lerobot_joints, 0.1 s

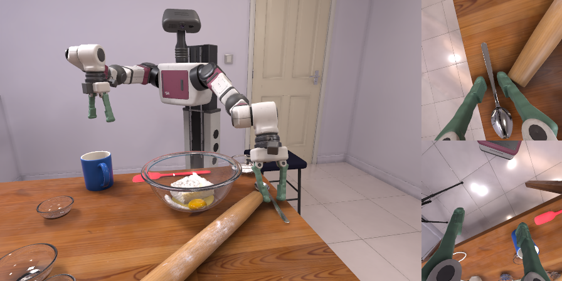R joints 89 -2 31 -163 113 -153, 540 40 169, 0 0 -100, 0 100 0, 100. L joints 39 56 41 37 -72 -163, 477 669 23, 29 29 -91, 71 -71 0, 23. Torso joints 620. Camera 1017 857 328, -79 -55 -28, -57 82 0
{"right_j1.pos": 89.4, "right_j2.pos": -2.4, "right_j3.pos": 30.5, "right_j4.pos": -162.6, "right_j5.pos": 113.1, "right_j6.pos": -152.7, "right_grip.pos": 100, "left_j1.pos": 39.0, "left_j2.pos": 56.1, "left_j3.pos": 40.6, "left_j4.pos": 37.4, "left_j5.pos": -72.2, "left_j6.pos": -162.5, "left_grip.pos": 23, "t1.pos": 619.7}

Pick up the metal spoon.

{"right_j1.pos": 89.4, "right_j2.pos": -2.4, "right_j3.pos": 30.5, "right_j4.pos": -162.6, "right_j5.pos": 113.1, "right_j6.pos": -152.7, "right_grip.pos": 100, "left_j1.pos": 39.1, "left_j2.pos": 55.9, "left_j3.pos": 40.0, "left_j4.pos": 37.2, "left_j5.pos": -71.7, "left_j6.pos": -162.8, "left_grip.pos": 23, "t1.pos": 619.7}
